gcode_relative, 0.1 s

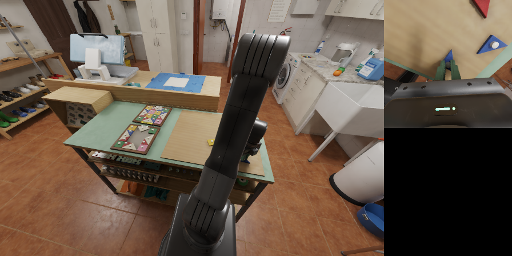R 415 -183 34, 0 0 -100, 57 -82 0, 12. Base. Head 11 42. Camera -86 15 666, 73 15 -67, 20 -98 0

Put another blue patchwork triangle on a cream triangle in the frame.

G91 G1 X0.5 Y9.7 Z12.1 A0.0 B0.0 C-0.8 S0.0
